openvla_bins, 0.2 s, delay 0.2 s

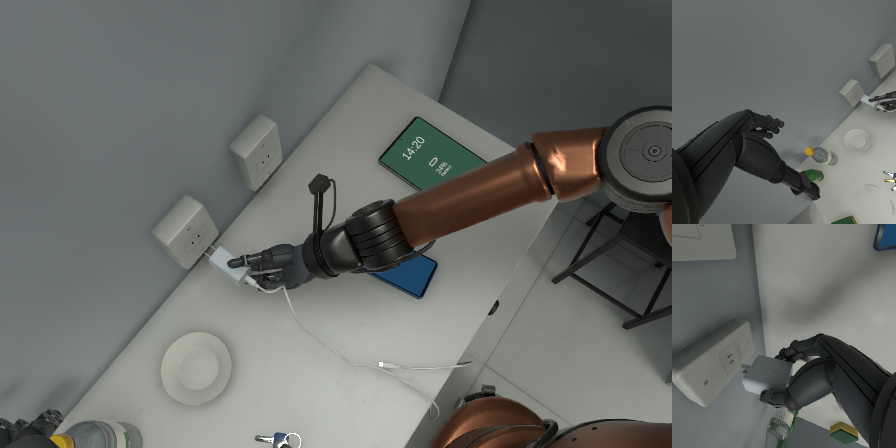R -135 63 753, -99 11 -7, -2 38 92, 38, tips 11 10 105, 21 60 106, 6 62 106, -9 32 49. L -148 157 333, -1 36 93, 81 55 -20, 81, tips 13 10 103, 18 -89 104, 3 -89 105, -11 -90 102. Camera 865, 1 -36 -93

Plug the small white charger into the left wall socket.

125 128 131 125 131 127 73 128 128 128 128 128 128 128 128 128 128 128 128 128 128 128 128 128 128 255 128 128 128 128 128 128 128 128 128 128 128 128
